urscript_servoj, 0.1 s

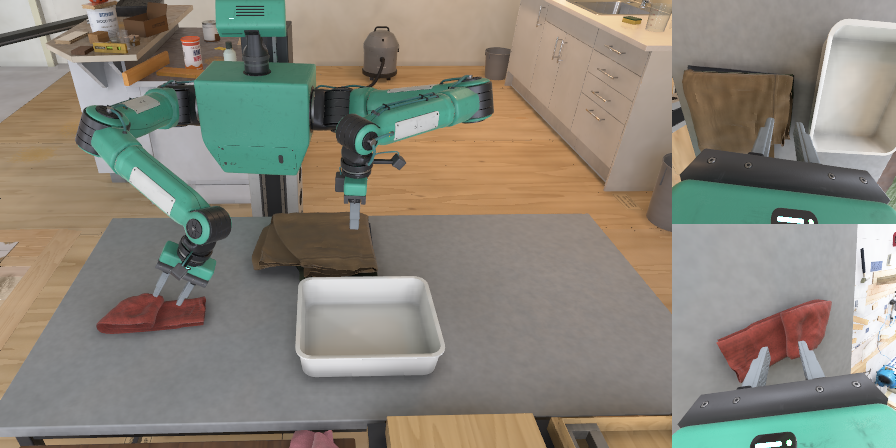R joints 103 6 -115 69 -89 97 -128, 690 -85 66, 8 -51 -86, 10 -85 51, 42. L joints 122 58 -111 110 108 -90 -41, 527 311 182, 0 0 -100, 100 0 0, 29. Torso joints 507. Base. Camera 1509 338 815, -83 -6 -55, -8 100 1
servoj([1.7956, 0.0966, -2.0100, 1.2049, -1.5490, 1.6913, -2.2272]) # right
rq_move(158) # right
servoj([2.1334, 1.0094, -1.9408, 1.9262, 1.8803, -1.5767, -0.7093]) # left
rq_move(187) # left
set_torso([0.507])
set_base([0.000, 0.000, 0.0000])

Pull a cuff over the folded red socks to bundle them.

servoj([1.8003, 0.1110, -1.9846, 1.2119, -1.4978, 1.6429, -2.2296]) # right
rq_move(151) # right
